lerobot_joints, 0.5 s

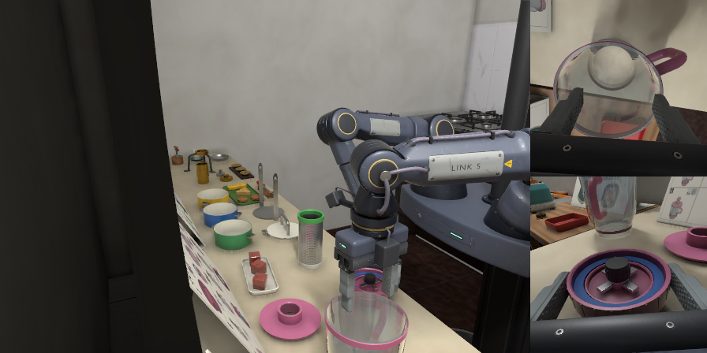R joints -5 82 1 113 142 77 -25, 453 88 44, 62 77 -14, 78 -63 0, 103. L joints 31 58 57 62 -65 87 118, 603 296 179, 0 0 -100, -99 -14 0, 75. Torso joints 513. Base. Camera 937 769 572, -30 -90 -31, -94 33 -3
{"right_j1.pos": -5.4, "right_j2.pos": 81.9, "right_j3.pos": 1.4, "right_j4.pos": 113.0, "right_j5.pos": 141.7, "right_j6.pos": 77.4, "right_j7.pos": -24.7, "right_grip.pos": 94, "left_j1.pos": 30.9, "left_j2.pos": 58.3, "left_j3.pos": 56.9, "left_j4.pos": 61.9, "left_j5.pos": -65.2, "left_j6.pos": 87.0, "left_j7.pos": 117.6, "left_grip.pos": 68, "t1.pos": 513.2, "forward.pos": 0.0, "left.pos": 0.0, "turn_left.pos": 0.0}

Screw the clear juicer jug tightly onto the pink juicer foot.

{"right_j1.pos": -5.5, "right_j2.pos": 81.9, "right_j3.pos": 1.4, "right_j4.pos": 113.0, "right_j5.pos": 141.7, "right_j6.pos": 77.3, "right_j7.pos": -24.7, "right_grip.pos": 86, "left_j1.pos": 30.1, "left_j2.pos": 59.4, "left_j3.pos": 54.7, "left_j4.pos": 58.5, "left_j5.pos": -64.8, "left_j6.pos": 86.2, "left_j7.pos": 128.3, "left_grip.pos": 68, "t1.pos": 513.0, "forward.pos": -0.1, "left.pos": 0.2, "turn_left.pos": 0.0}
